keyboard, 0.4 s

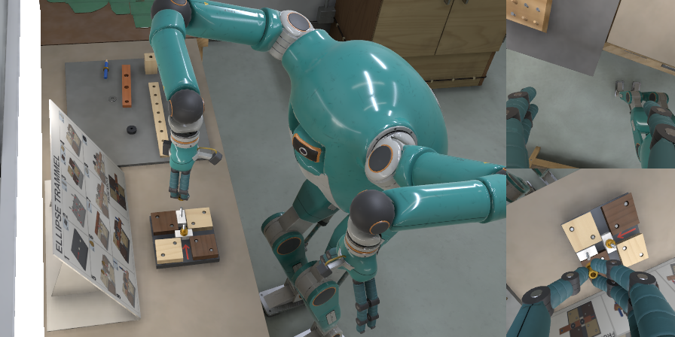R -47 1220 1055, -1 99 -11, -17 -11 -98, 2, tips 0 -10 146, 12 8 146, -12 9 147. L 274 1101 729, 0 100 0, -46 0 89, 126, tips 0 75 145, 12 -74 147, -12 -74 147. Base. Camera 1339, 7 73 68, 100 -9 0

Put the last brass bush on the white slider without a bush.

R> f4 x2
